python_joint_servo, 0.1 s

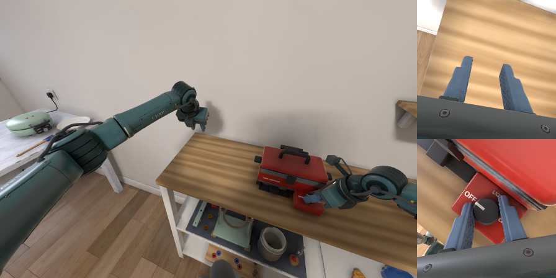R joints 33 73 -47 111 -108 56 1, 459 -319 55, 40 26 -88, 54 -84 0, 31. L joints 80 16 -70 61 -121 74 30, 682 93 178, 49 -12 -86, -21 -98 2, 36. Torso joints 440. Base. Head 4 36. Camera 113 8 524, 81 6 -58, 7 -100 0
right.servo_j([0.580, 1.270, -0.816, 1.940, -1.888, 0.975, 0.015])
right.gripper.move(0.031)
left.servo_j([1.392, 0.288, -1.214, 1.072, -2.117, 1.285, 0.530])
left.gripper.move(0.036)
torso.move(0.440)
base.move(0.000, 0.000, 0.000)
head.move(0.073, 0.620)

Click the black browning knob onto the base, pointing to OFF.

right.servo_j([0.586, 1.269, -0.815, 1.942, -1.881, 0.995, 0.017])
right.gripper.move(0.000)
left.servo_j([1.395, 0.288, -1.214, 1.073, -2.116, 1.289, 0.530])
torso.move(0.439)
head.move(0.073, 0.624)
